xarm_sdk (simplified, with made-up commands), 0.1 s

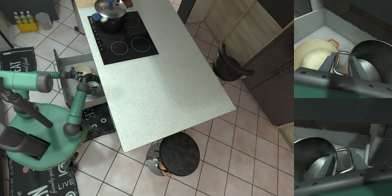R 599 -77 241, 69 -24 -68, -33 -94 0, 49. L 684 153 242, 69 -26 -68, -35 -94 1, 47. Base. Camera -93 -622 1865, 46 1 -89, 37 -91 18
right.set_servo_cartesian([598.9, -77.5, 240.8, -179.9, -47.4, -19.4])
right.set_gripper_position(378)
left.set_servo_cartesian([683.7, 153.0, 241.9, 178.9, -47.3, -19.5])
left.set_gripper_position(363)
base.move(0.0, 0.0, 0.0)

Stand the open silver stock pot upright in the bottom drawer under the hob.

right.set_servo_cartesian([620.8, -90.1, 208.1, -179.8, -47.4, -18.9])
right.set_gripper_position(313)
left.set_servo_cartesian([705.8, 139.5, 209.0, 178.8, -47.4, -19.8])
left.set_gripper_position(294)
base.move(0.0, 0.3, 0.0)
